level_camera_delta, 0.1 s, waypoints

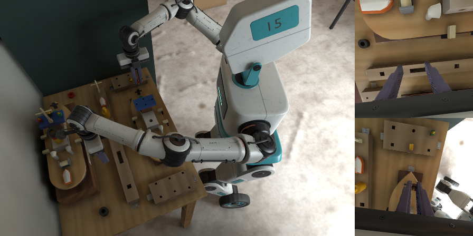R -187 872 778, 0 100 1, 92 0 38, 12. L -292 874 398, 1 100 0, -42 0 91, 56. Base. Camera 1011, 0 84 54, 100 0 0

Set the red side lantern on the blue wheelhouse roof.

R502471435499499500488 L500500500500500500500 B500500500
